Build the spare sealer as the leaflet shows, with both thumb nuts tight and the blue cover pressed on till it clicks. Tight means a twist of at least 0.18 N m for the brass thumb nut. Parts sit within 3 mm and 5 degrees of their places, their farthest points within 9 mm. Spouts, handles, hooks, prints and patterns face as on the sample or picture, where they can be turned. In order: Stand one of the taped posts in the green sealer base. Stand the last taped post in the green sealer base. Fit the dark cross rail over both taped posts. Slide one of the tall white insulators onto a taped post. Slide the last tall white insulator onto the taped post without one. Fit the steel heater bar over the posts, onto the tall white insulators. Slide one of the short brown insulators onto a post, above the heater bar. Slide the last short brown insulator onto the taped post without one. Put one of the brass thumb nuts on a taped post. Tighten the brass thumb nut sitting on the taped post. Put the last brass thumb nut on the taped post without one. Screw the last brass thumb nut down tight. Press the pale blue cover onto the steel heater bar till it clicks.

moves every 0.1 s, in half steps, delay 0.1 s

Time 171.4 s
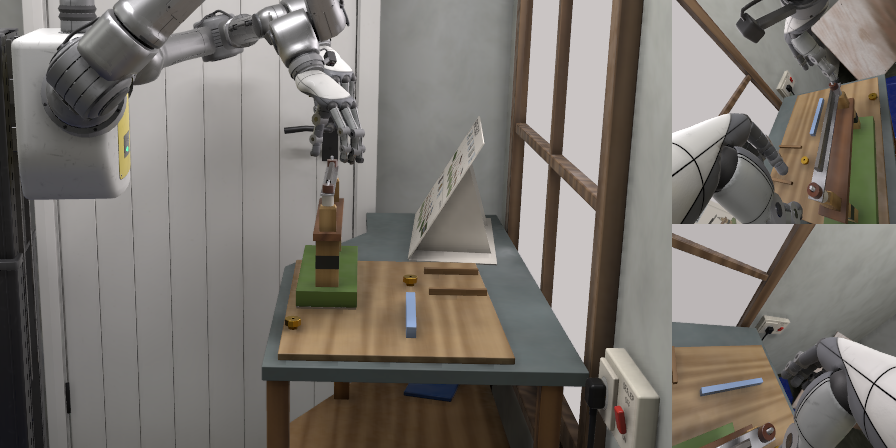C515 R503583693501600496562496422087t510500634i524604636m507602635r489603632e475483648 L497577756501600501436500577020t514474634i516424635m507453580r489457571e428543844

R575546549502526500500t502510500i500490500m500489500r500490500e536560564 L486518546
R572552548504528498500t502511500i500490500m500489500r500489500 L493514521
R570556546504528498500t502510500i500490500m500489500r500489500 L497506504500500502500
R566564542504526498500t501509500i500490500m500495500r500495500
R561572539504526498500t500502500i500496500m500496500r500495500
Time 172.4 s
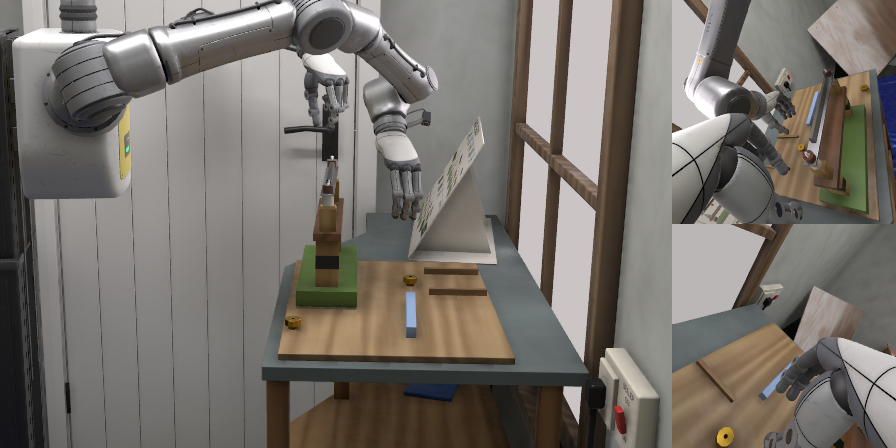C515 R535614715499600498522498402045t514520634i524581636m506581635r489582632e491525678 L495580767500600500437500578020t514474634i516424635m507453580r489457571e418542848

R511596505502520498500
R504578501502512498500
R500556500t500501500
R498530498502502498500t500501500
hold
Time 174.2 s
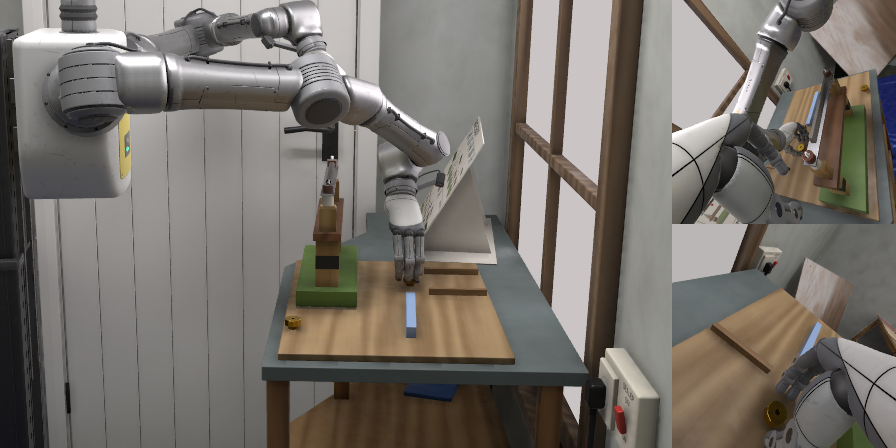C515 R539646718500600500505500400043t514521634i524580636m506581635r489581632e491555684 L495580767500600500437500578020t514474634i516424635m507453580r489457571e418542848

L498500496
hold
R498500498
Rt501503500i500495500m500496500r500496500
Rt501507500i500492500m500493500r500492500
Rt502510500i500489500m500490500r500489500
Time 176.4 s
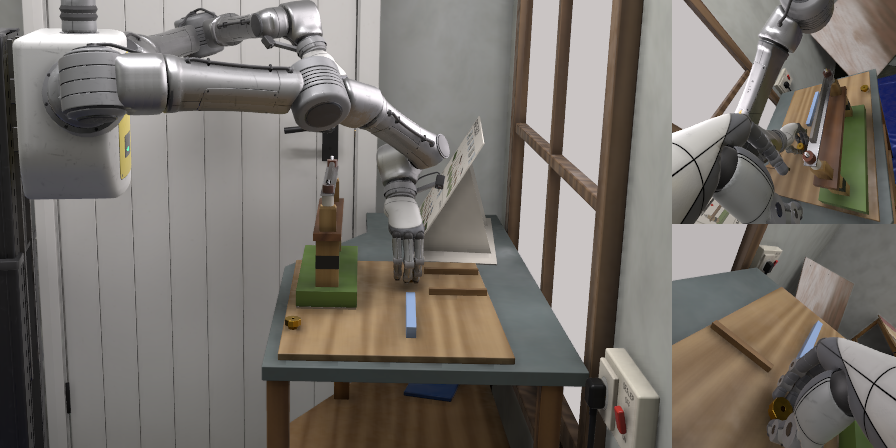C515 R539645718501600500505500400021t516532634i525569635m507569635r489564632e492556683 L495580767500600500437500578020t514474634i516424635m507453580r489457571e418542848

R473412481500486500500t501515496
R463404474500480500500t501515496
R453404465500476500500t501515496
R449406460500474500500t501515496
R443412459500474500500t501515496
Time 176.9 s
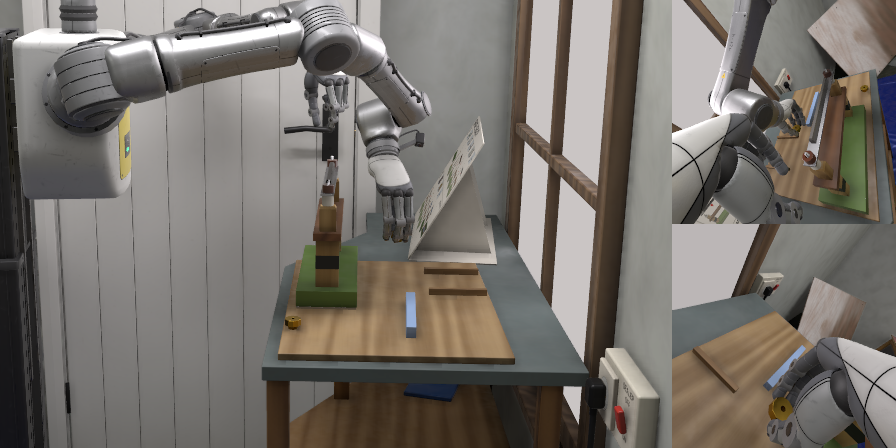C515 R531622712502600500521500402021t516532634i525569635m507569635r489564632e494531672 L495580767500600500437500578020t514474634i516424635m507453580r489457571e418542848

R440414457498474502500t501516496
R436416455498474502500t501516495
R436418453498474500500t501515495
R434420452500474500500t501515495e466414440
R434422452500474502500t501515496e460418438
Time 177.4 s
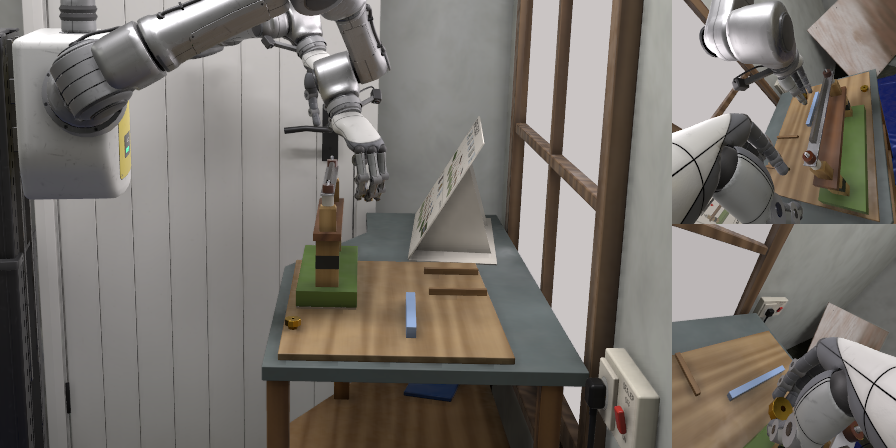C515 R515600701503600501544500410021t516532634i525569635m507569635r489564632e490505656 L495580767500600500437500578020t514474634i516424635m507453580r489457571e418542848

R431428450498476502500t501515496e460430436
R431438448498480500500t501515496e462442438
R442464457498486500500t501515496e472462453
R462500472t501515496e491488479
R482520486t501515496
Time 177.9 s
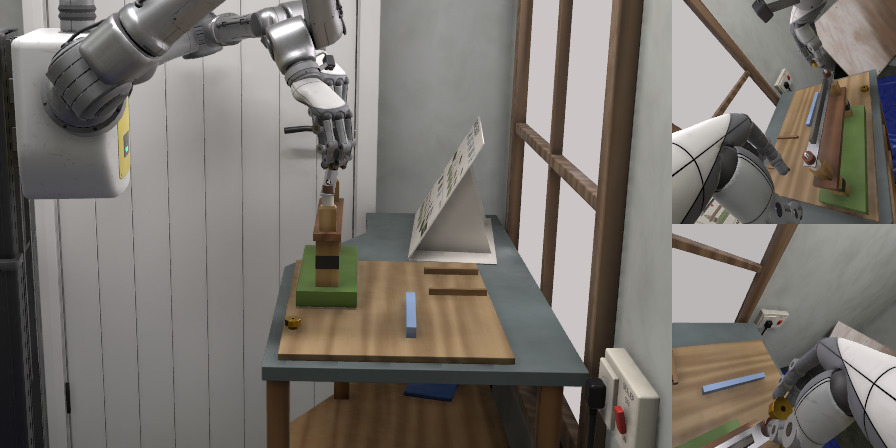C515 R499586690503600502559499419021t516532634i525569635m507569635r489564632e480488641 L494580766500600500437500578020t514474634i516424635m507453580r489457571e418542848

R493516495t501516496
Rt501516496
Rt501515496
Rt501515495
Rt501515495
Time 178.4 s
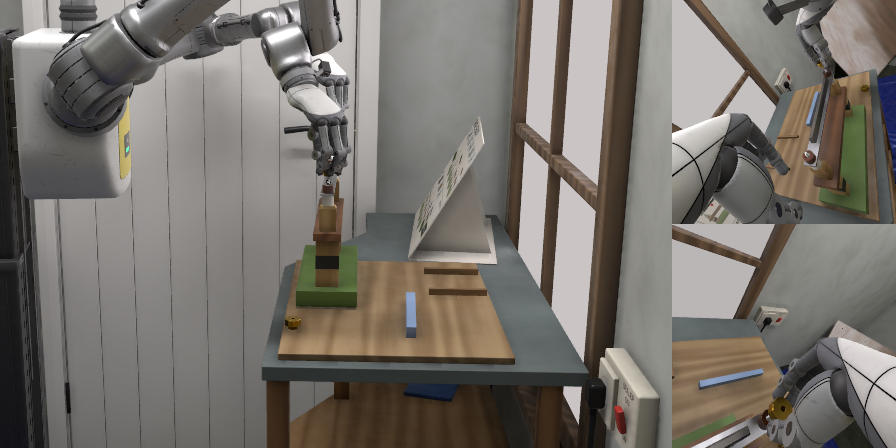C515 R498588689502600501559499419021t515532634i525569635m507569635r489564632e480489641 L495580767500600500437500578020t514474634i516424635m507453580r489457571e418542848

R500502498t501515495
R500508498t501515496
R500514498t501515496
R500516498t501515496
R500516498t501515496
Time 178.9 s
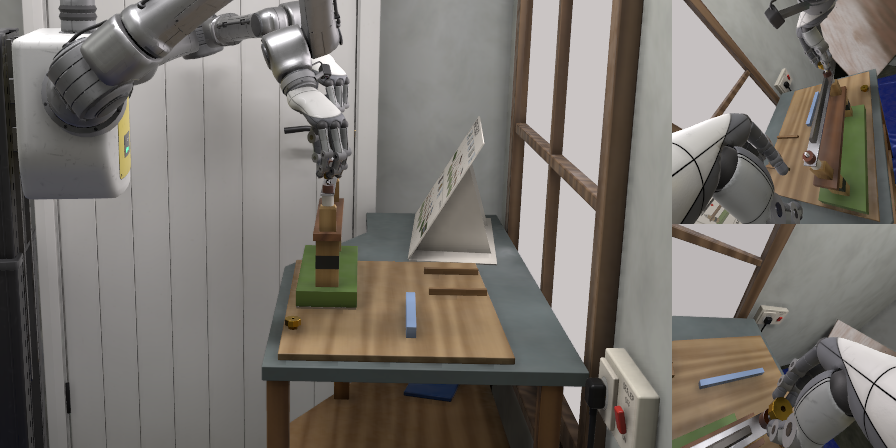C515 R498590689502600501559499419021t516532634i525569635m507569635r489564632e481490641 L495580767500600500437500578020t514474634i516424635m507453580r489457571e418542848

R498510498t501515496
Rt501516496
Rt501516496
R498504496t501516496
Rt501515495
R498504496500510502500t501516495
R498504498500520504500t501516495
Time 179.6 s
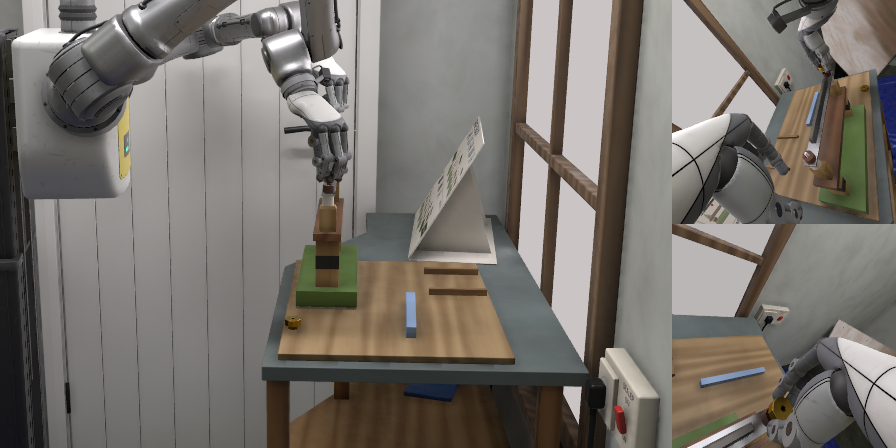C515 R498591689502600501559499419021t515532634i525568635m507569635r489564632e482491642 L495580767500600500437500578020t514474634i516424635m507453580r489457571e418542848

R500504498499526504500t501515496
R500504498498532502500t501515496
R500504498500558502500t501515496
R498504496500586500500t501516495e514524518
R500504496500602500500t501516495
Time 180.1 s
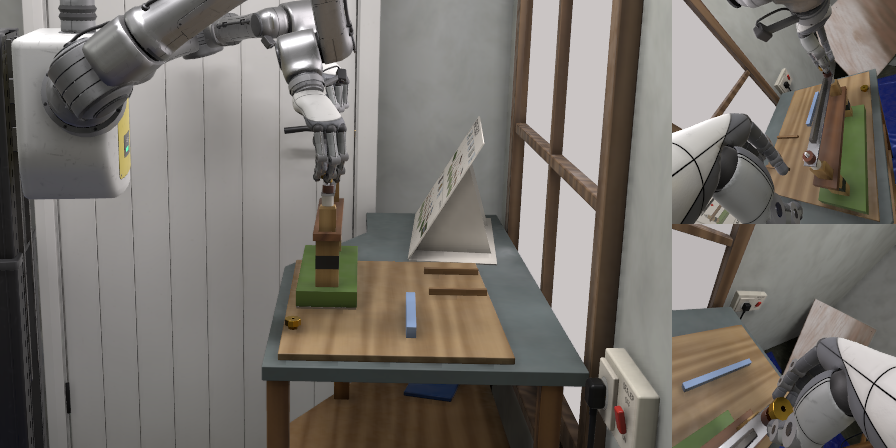C515 R498591689500600500533500406021t515532634i525568635m507569635r489564632e484494644 L495580767500600500437500578020t514474634i516424635m507453580r489457571e418542848

R498504498500606500500t501516495
R498504496502606500500t501515496e519530488
R498504496502606500500t501515496
R498504496502606500500t501515496
R498504496502606502500t501516495e510522452
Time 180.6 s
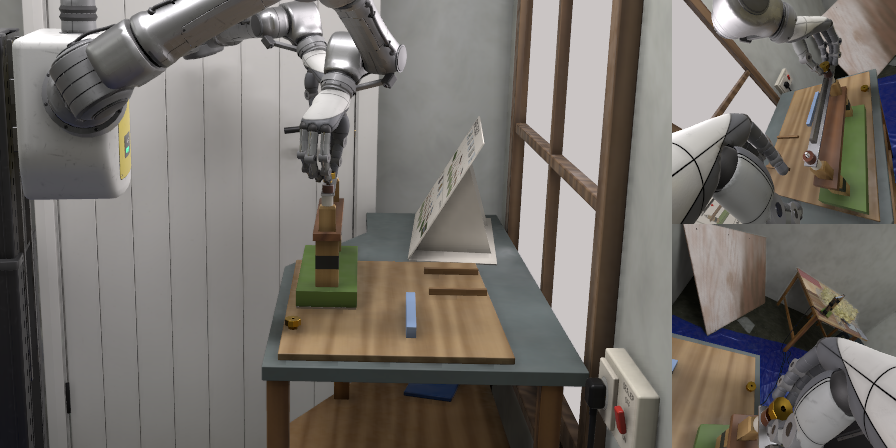C515 R498591689501600500445500417021t515532634i525568635m507569635r489564632e488501643 L495580767500600500437500578020t514474634i516424635m507453580r489457571e418542848

R500504496502606502500t501516495
R500504498500606500500t501516495
R498504496500606500500t501515496
R498504496502608500500t501515496e491516406
R498504496502608500500t501516496
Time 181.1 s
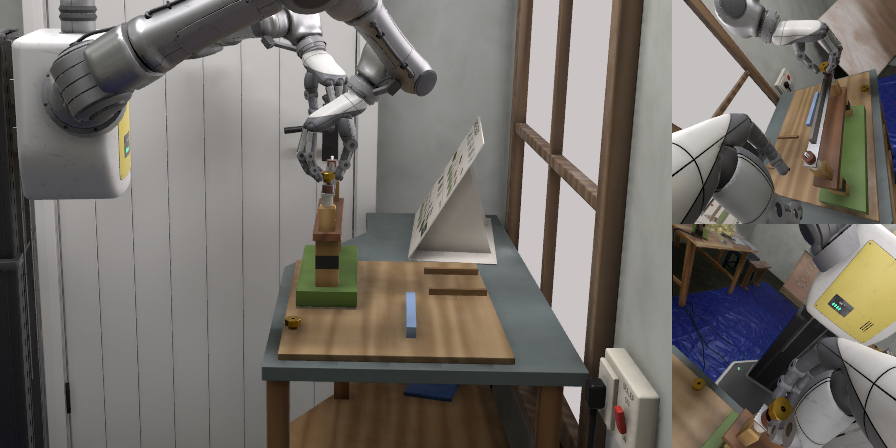C515 R498591689500600499400500495021t515532634i525568635m507569635r489564632e488504628 L495580767500600500437500578020t514474634i516424635m507453580r489457571e418542848

R500504496502606500500t502516495
R500504496502606500500t502516495e464506404
R498504496502606500500t502516495
R498504496502606500500t502516495e454496417
R500504496502602500500t502516496e456488435
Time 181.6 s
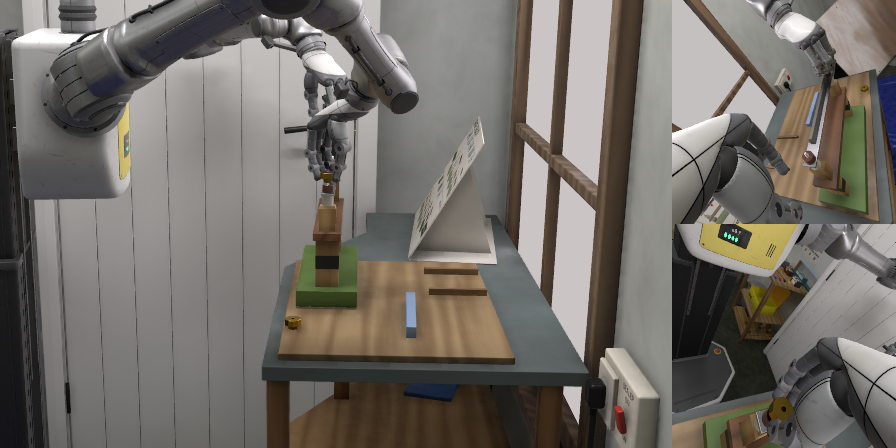C515 R498591689500600499438501578021t516532634i525568635m507569635r489564632e481505604 L495580767500600500437500578020t514474634i516424635m507453580r489457571e418542848

R500504496502586500500t502516496e464488454
R498504498502564500500t501512497i499493498m500496498
R498504498502534498500t500504499i500498499m500498499
R498504498t500500499i500501500m500501500
Rt500499500r500501500
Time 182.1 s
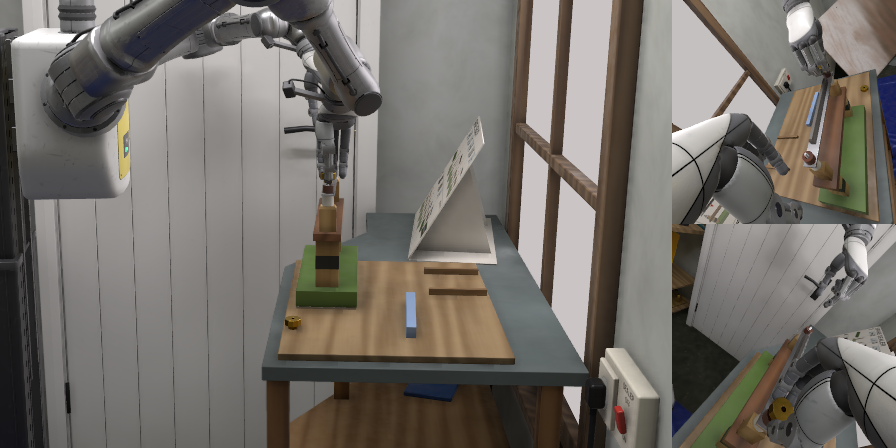C515 R498591688500600500498500600021t515531634i525568635m507569635r489564632e472500594 L495580766500600500437500578020t514474634i516424635m507453580r489457571e418542848

Ri500501500m500501500r500502500
Rt500499500i500501500m500501500
Rt500497500i500503500m500503500r500504500
Rt499496500i500504500m500504500r500504500
Rt500498500
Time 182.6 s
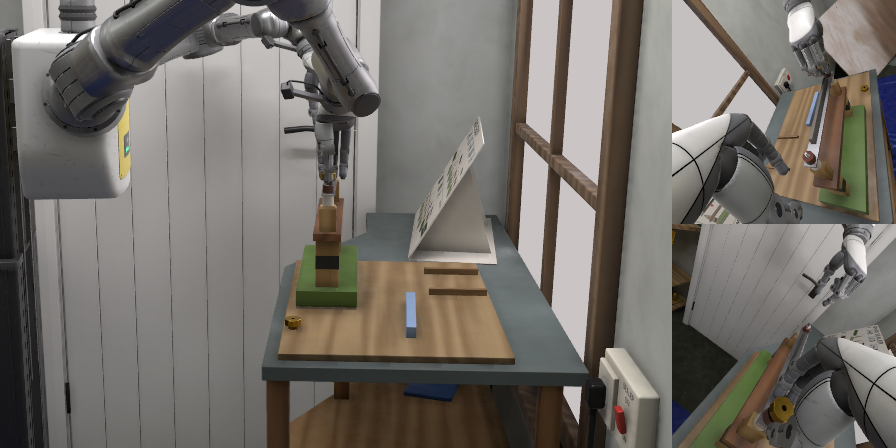C515 R498592688500600500499500600026t515529634i525571635m507572635r489566632e472500594 L495580766500600500437500578020t514474634i516424635m507453580r489457571e418542848

Rt500499500i500503500r500505500
R498502500r500507500
hold
hold
hold
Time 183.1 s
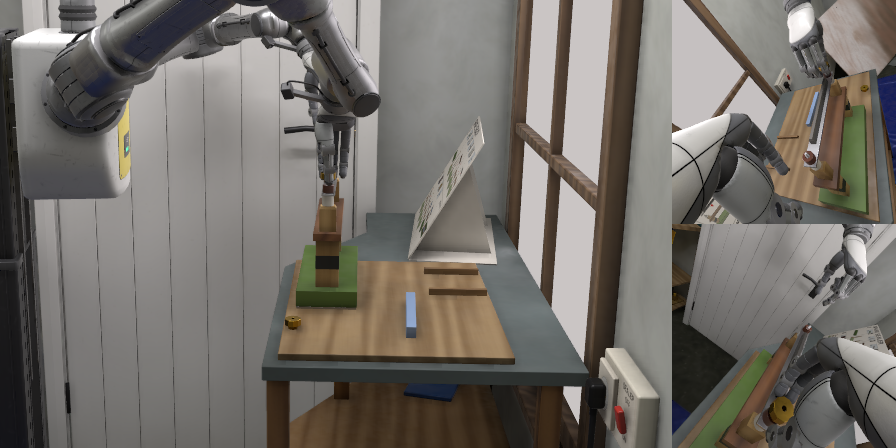C515 R498592688500600500499500600032t515527634i525575635m507575635r489575632e472500594 L495580766500600500437500578020t514474634i516424635m507453580r489457571e418542848

R498502498500478500500
R496502499500454500500
R498502498500426502500
R500502500500404500500
R500502500500392500500
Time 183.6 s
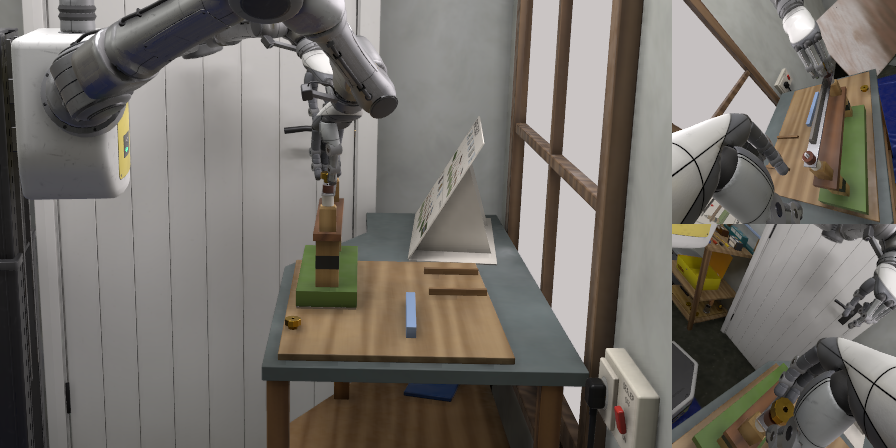C515 R498592688500600500461500592032t515527634i525575635m507575635r489576632e476506595 L495580766500600500437500578020t514474634i516424635m507453580r489457571e418542848

R498500500500392500500
R496500500498392502500
R496500500498392500500e544512599
R496502502498390500500
R498502500498390500500
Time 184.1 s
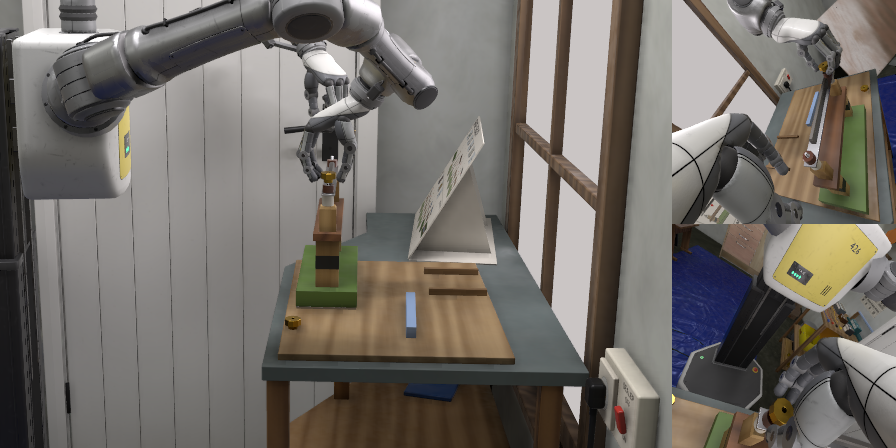C515 R498592688500600501402500520032t515527634i525575635m507575635r489576632e489514613 L495580767500600500437500578020t514474634i516424635m507453580r489457571e418542848

R498500500498390500500e519496590
R498500498498392498500
R496500499498392498500e503480572
R496502499498392498500
R498500498500390498500
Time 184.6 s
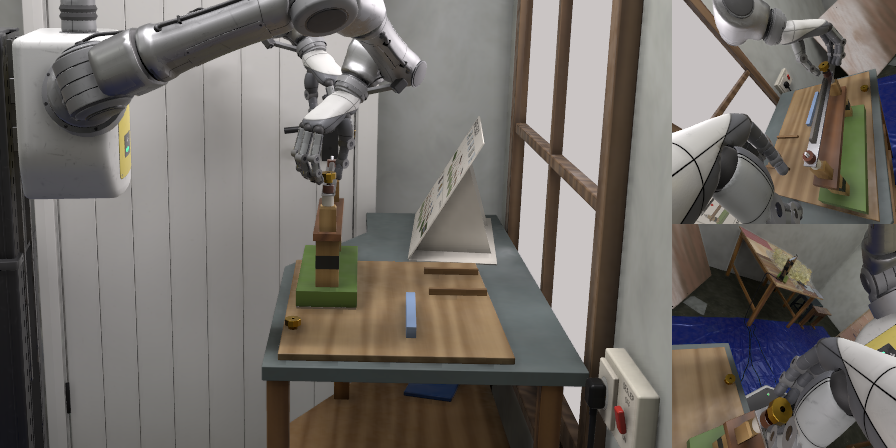C515 R498592688499600501422500437032t515527634i525575635m507575635r489576632e493513633 L495580767500600500437500578020t514474634i516424635m507453580r489457571e418542848

R498500498500390498500e488470536
R498500498500390498500
R498500498500390498500
R498500496500390498500
R498500496500392498500e481466478
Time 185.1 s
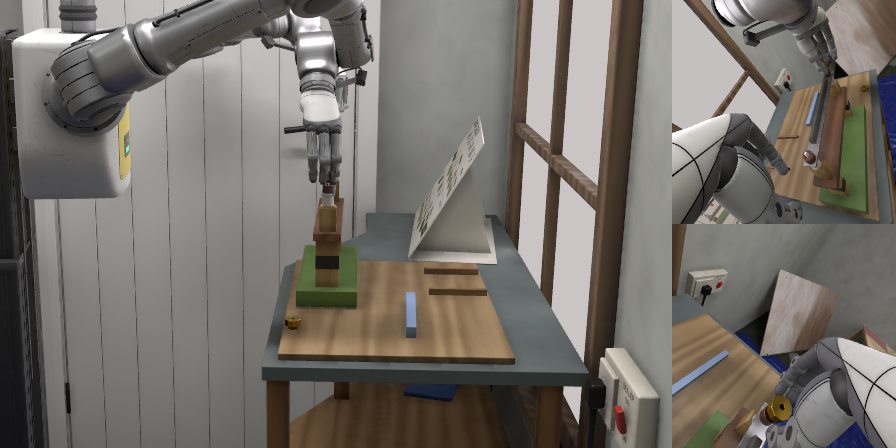C515 R498592689499600501519501402032t515527634i525575635m507575635r489576632e491506639 L495580767500600500437500578020t514474634i516424635m507453580r489457571e418542848

R498500498500392498500
R498500498500392498500
R498500498502392498500e479482424
R498500496502392500500
R498500496502394500500
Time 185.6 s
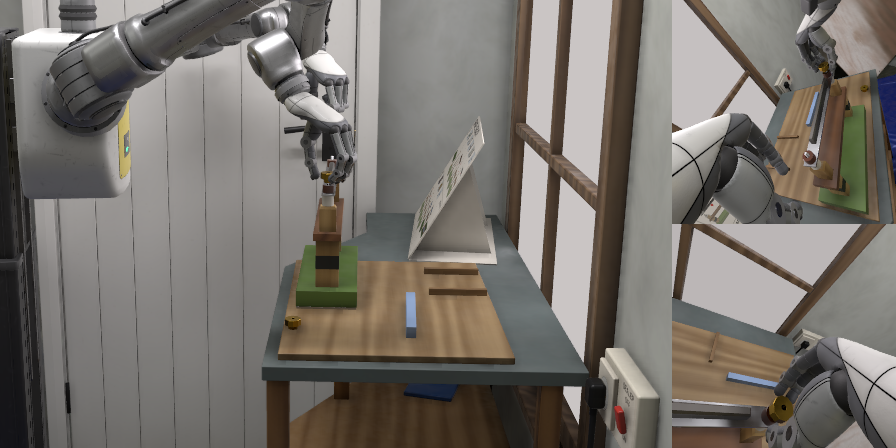C515 R498591689500600500592500461032t515527634i525575635m507575635r489576632e486500627 L495580767500600500437500578020t514474634i516424635m507453580r489457571e418542848

R498500496502396500500t500501500i500499500m500499500r500497500e464510386
R498500496502414500500t501504500i500495500m500495500r500494500
R498500496502436500500t501508500i500492500
R498500498502466500500t501508500i500495500m500495500r500494499
Rt500503501i499500500m500501500r500495499
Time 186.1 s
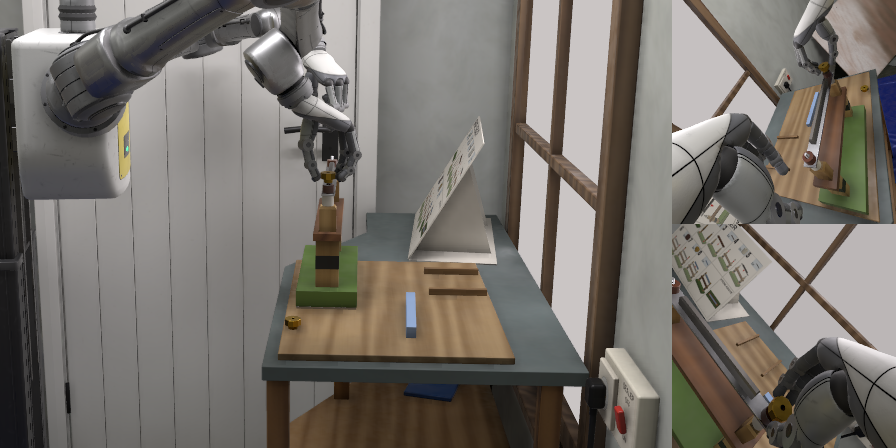C515 R498591688500600499594500534023t515531634i525571636m507571635r489570632e479502604 L495580766500600500437500578020t514474634i516424635m507453580r489457571e418542848

R498502500t500502499i499497499m500499499
Rt500508497i499493498m499497499
R498502498502500500500t501514495i499489497m499494498
R498502498t501515495
R498502498500512500500t501515496r500498501
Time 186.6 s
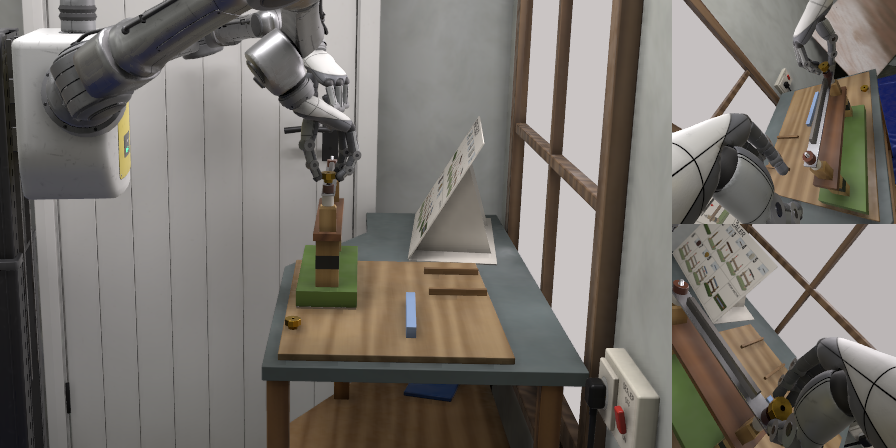C515 R498591688500600500593500536021t516532634i525570635m506570635r489566631e478503601 L495580767500600500437500578020t514474634i516424635m507453580r489457571e418542848

R498502498500534500500t501515496i499490497
R498502500500560500500t500515496e522484566
R498502500500586502500t500514496
R498502500500604500500t500515496e532486611
R498502500498612500500t500515496
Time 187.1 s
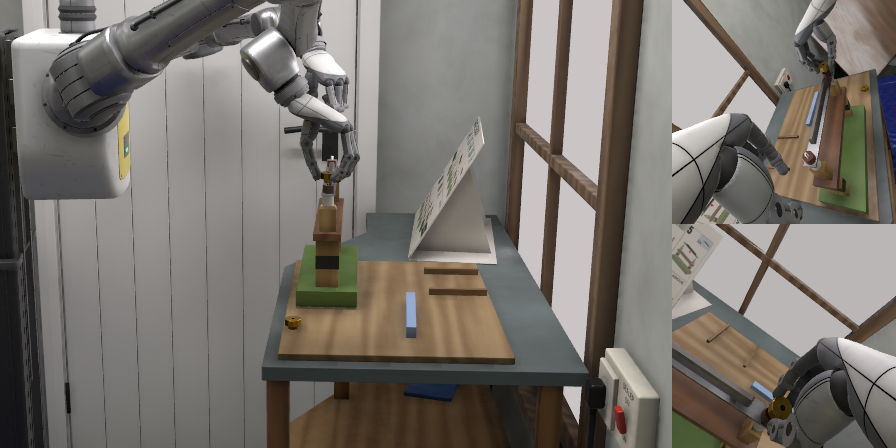C515 R498591688499600501599501488021t516533634i525570635m506570635r489564632e482500613 L495580767500600500437500578020t514474634i516424635m507453580r489457571e418542848

R498502498498610500500t500515496
R498502498498610500500t500515496e522514582
R498502496498610500500t500515495
R498502496498610500500t500515495
R498502496500610500500t500515495e516528530
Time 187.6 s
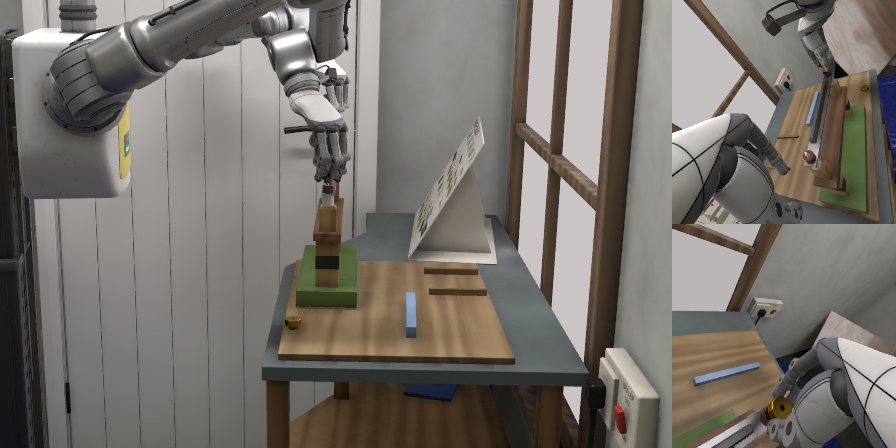C515 R498591689500600501544501410021t516533634i525570635m506570635r489564632e489502635 L495580767500600500437500578020t514474634i516424635m507453580r489457571e418542848

R498502496500610500500t500515496
R498502496500610502500t500515496
R500502496500608502500t499515496e512530486
R500504496500608500500t499515495
R498504496500608500500t499515495
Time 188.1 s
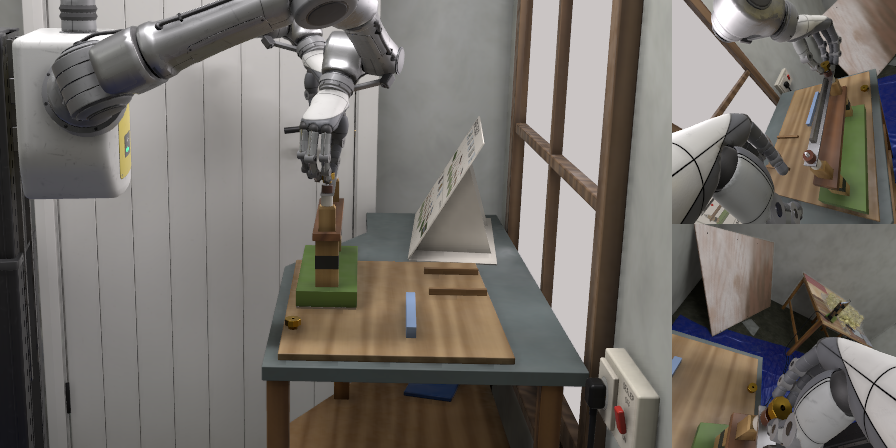C515 R498591689500600500449500414021t516533634i525569635m506570635r489564632e493510638 L495580767500600500437500578020t514474634i516424635m507453580r489457571e418542848

R498504496502610500500t499515495
R500502496502610500500t499515496e496514436
R500502496502610500500t499514496
R498504496502610500500t499514496
R498504496502608500500t499515496m501496499e473498411
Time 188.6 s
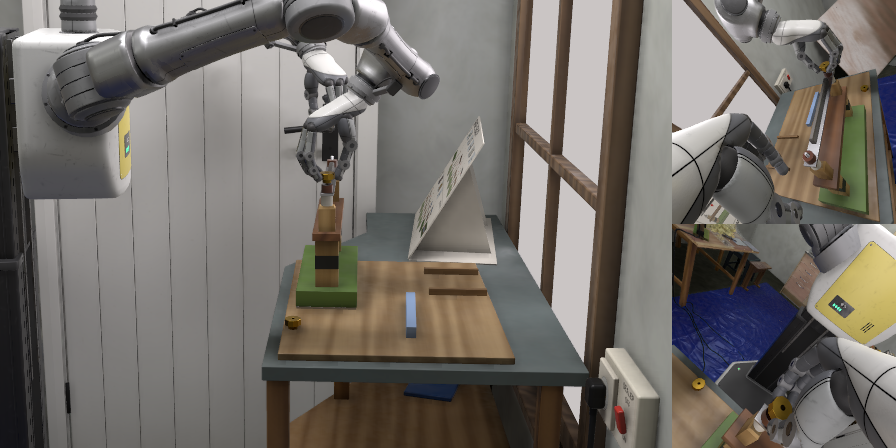C515 R498591689500600499401500485021t516533634i525569635m506570635r489564632e492514623 L495580767500600500437500578020t514474634i516424635m507453580r489457571e418542848

R498504496502608500500t499515495
R498502496502610500500t499515495
R498504496502610498500t499515496
R498504496502610498500t499514496e446472424
R498502496502610498500t499514496
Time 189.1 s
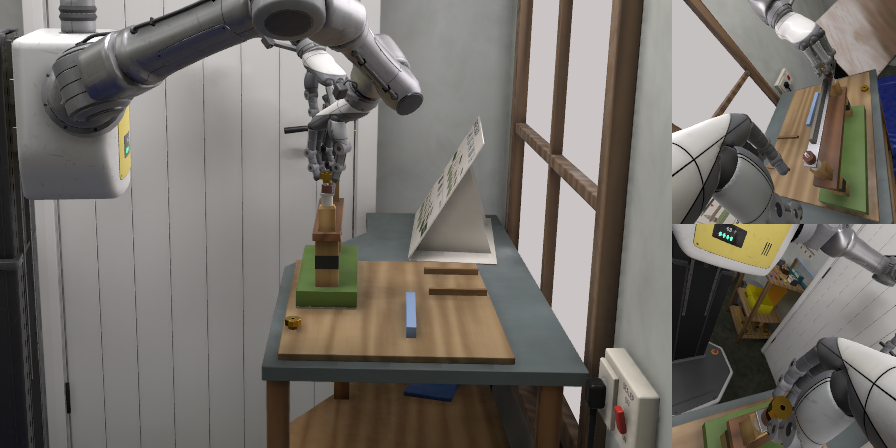C515 R498592688499600499441500580021t516533633i525569635m507570635r489564632e483512601 L495580766500600500437500578020t514474634i516424635m507453580r489457571e418542848

R498502496504598498500t499515496
R496502499504576498500t499515496
R496502499502548498500t499507498i499495499m500498499
Rt500500499i500499500m500499500
Rt500499500i500501500m500501500r500501500
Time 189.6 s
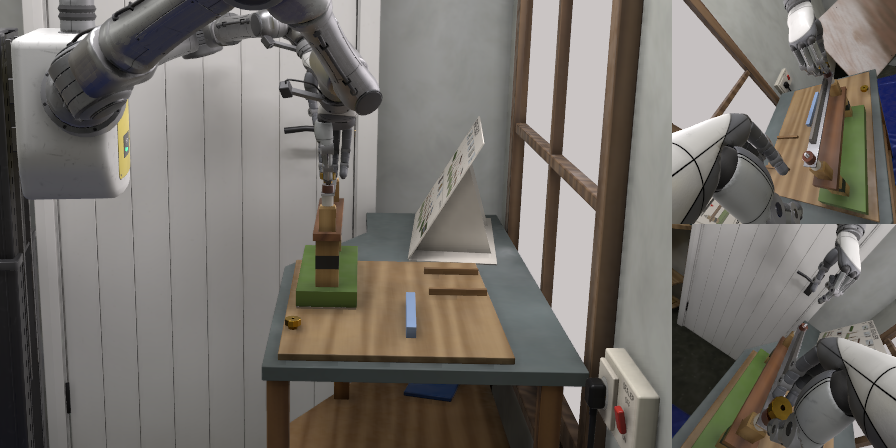C515 R498591688499600500505500600021t516532634i525570635m507570635r489564632e472502593 L495580766500600500437500578020t514474634i516424635m507453580r489457571e418542848

hold
Rt500499500i500501500m500502500r500502500
Ri500501500r500502500
Rt500497500i500504500m500504500r500504500
Rm500503500
R498502500500498500500r500503500
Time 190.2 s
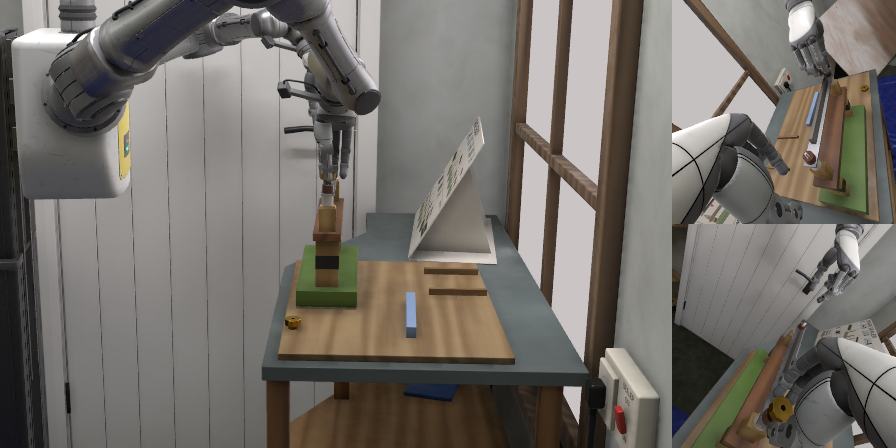C515 R498592688500600501505500600026t515530633i525571635m507572635r489566632e472501593 L495580766500600500437500578020t514474634i516424635m507453580r489457571e418542848

R498502500500480500500t500498500r500505500
R498502498500458498500r500507500
R500502498500430498500
R498502498498406500500t500499501m499500500e549544534
R498502500498394502500i499500500
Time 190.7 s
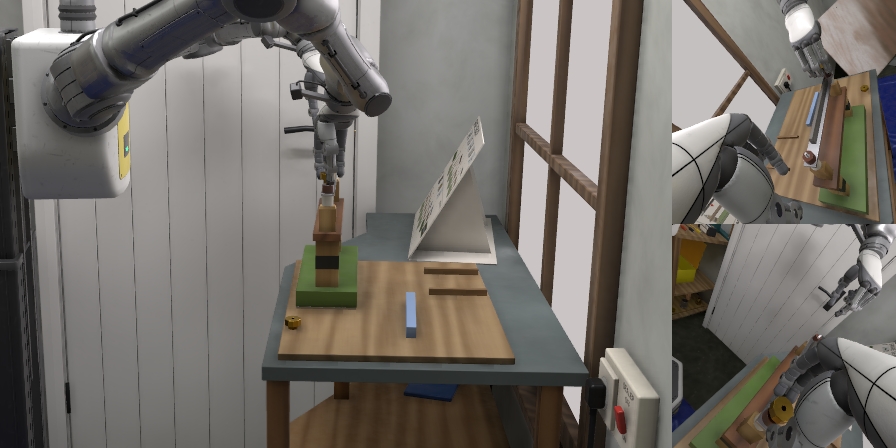C515 R498592688500600500484500599032t515527634i525575635m507575635r489574632e476507593 L495580766500600500437500578020t514474634i516424635m507453580r489457571e418542848

R498500502500390502500
R498500502500390500500
R498500500500392500500e546514595
R496502500498392500500
R496502500498390498500
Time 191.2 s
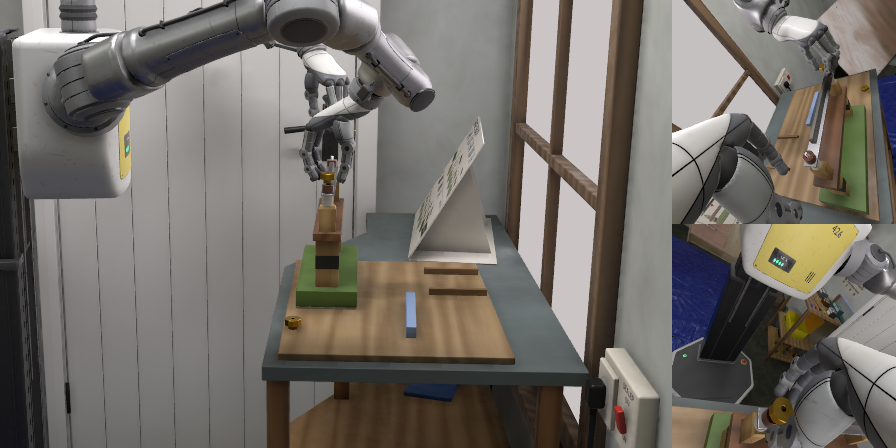C515 R498592688500600501407500536033t515526634i524575635m506575635r489576632e489515610 L495580767500600500437500578020t514474634i516424635m507453580r489457571e418542848

R498500500498390498500e522494596
R498500498496390499500
R498500498496390499500
R498500498498392498500
R498500498498392498500e494474553
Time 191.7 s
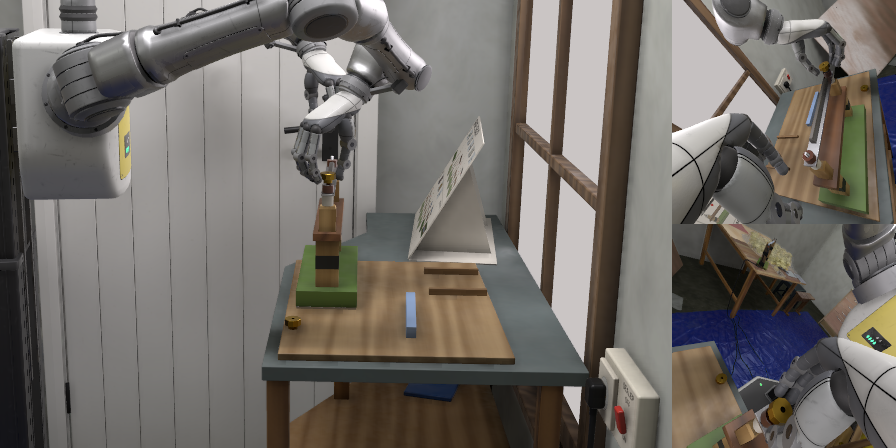C515 R498592688500600501413500451033t515526634i524575635m506575635r489576632e494514631 L495580767500600500437500578020t514474634i516424635m507453580r489457571e418542848

R498502498498390498500
R498500498498390498500
R498500498500390498500e485466512
R498500496500390498500
R498500496500390498500
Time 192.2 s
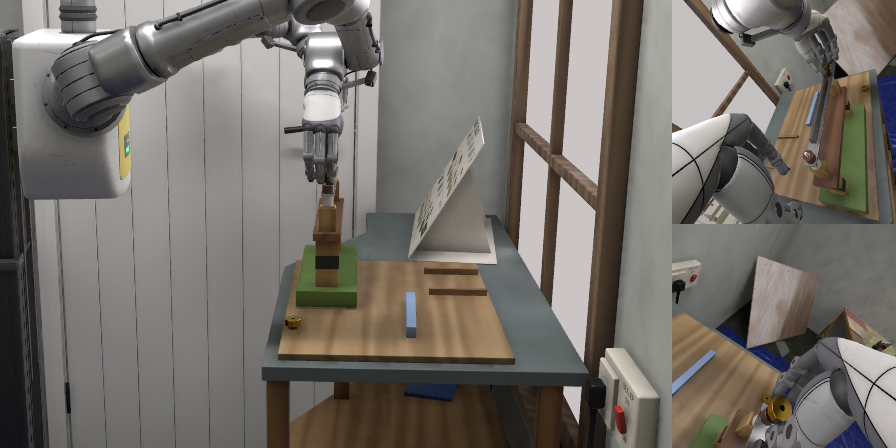C515 R498592689499600500502501400033t515526634i524575635m506575635r489576632e491508639 L495580767500600500437500578020t514474634i516424635m507453580r489457571e418542848

R498500498500392498500
R498500498500392498500e480472450
R498500496500392498500
R498500496500392500500
R498500496500392500500e471496395
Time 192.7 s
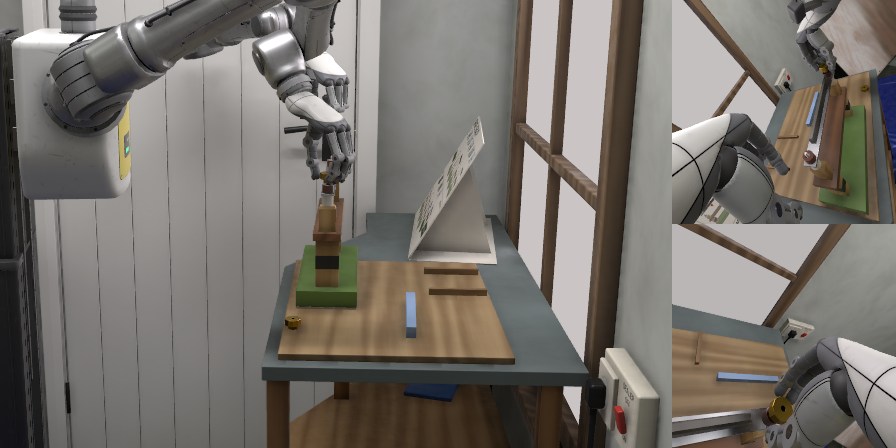C515 R498592689500600500579500438033t515526634i524575635m506575635r489576632e487501628 L495580767500600500437500578020t514474634i516424635m507453580r489457571e418542848

R498502496502394500500t500502500i500499500m500499500r500497499
R498500496502410500500t501506500i500495500m500495500r500494499
R498500496502434500500i500492500m500492500
R498500498502462500500t501505500i500495500m500495500r500495500
R498502500t500500499i500499500m500495500r500496500
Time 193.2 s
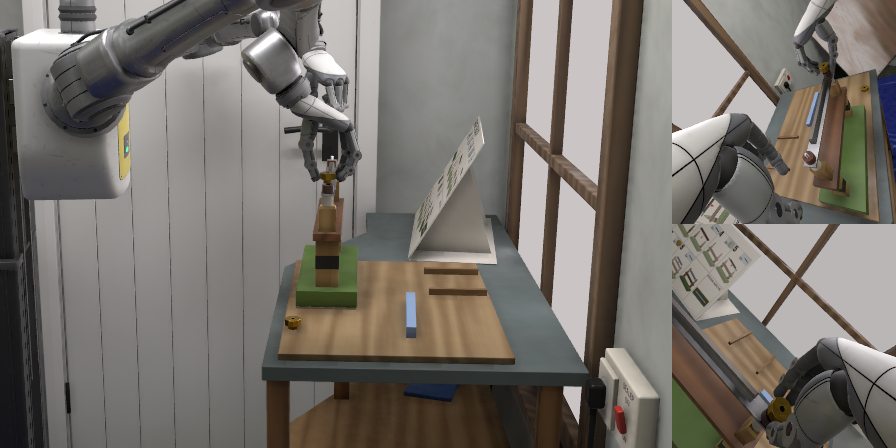C515 R498591688501600499596500527024t515530635i525571636m506571635r489571631e480503604 L495580766500600500437500578020t514474634i516424635m507453580r489457571e418542848

Rt501506498i500497499m500500499r500495500
Rt501513496i499493498m500498499
R498502498502504500500t501514497
R498502498502520502500t501512497m500497499e505490524
R498502498500542502500t501512497
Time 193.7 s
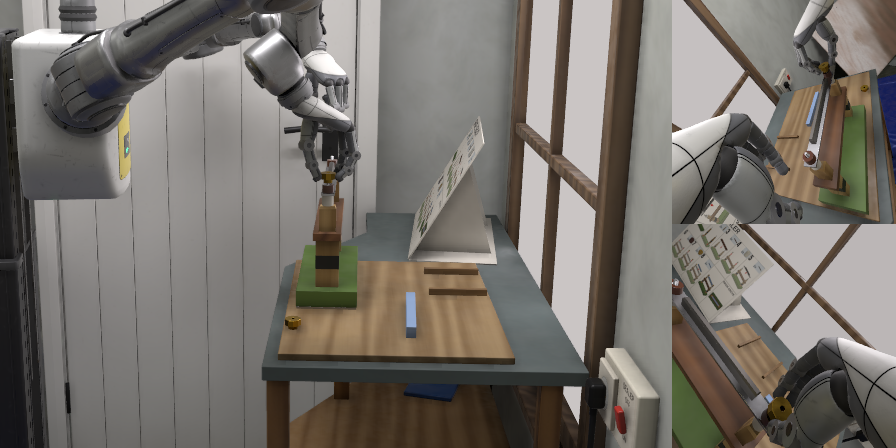C515 R498591689501600500595499532021t516532634i525570635m506570635r489565631e479504602 L495580767500600500437500578020t514474634i516424635m507453580r489457571e418542848

R498502500500572502500t501512497i499492498m500496499
R498502500500596500500t501514496i499491497m500495498
R498502500498608500500t501516495i499490497e532492613
R498502500498610500500t501516495
R498502498498610500500t501516495
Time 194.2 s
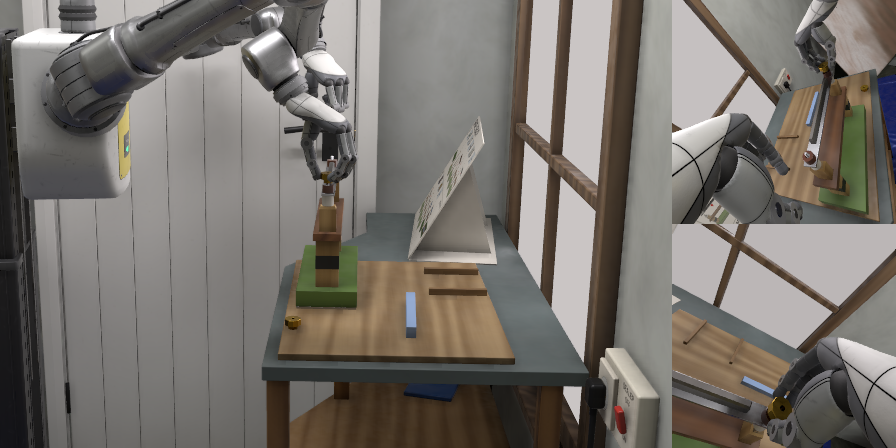C515 R498591689499600501594501467021t516532634i525569635m506569635r489565631e486501622 L495580767500600500437500578020t514474634i516424635m507453580r489457571e418542848

R498502496498612500500t501516495e519518572
R498502496498612500500t501516495
R498502498498610500500t501516495e515522540
R498502498500610502500t501516495e506508532
R498502498500608500500t501515495
